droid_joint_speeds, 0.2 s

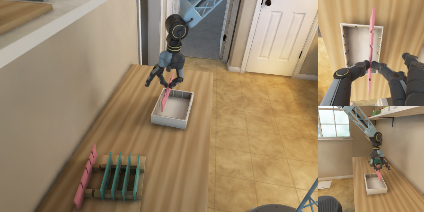R joints 64 70 43 92 110 -42 -154, 660 -428 167, 8 -7 -99, 97 -21 9, 0, tips 0 -13 175, 30 95 176, 0 9 177, -30 95 176. Torso joints 806. Base. Camera 689 547 757, 1 -80 -60, -100 -3 2

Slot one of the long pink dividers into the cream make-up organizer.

[0.06, 0.11, -0.07, -0.07, -0.06, 0.07, -0.08, 1.00, 0.000, 0.000, 0.000, 0.000, 0.000, 0.000, 0.000, 0.000, 0.000, 0.000, 0.000, 0.000, 0.000, 0.000, 0.000, 0.00]
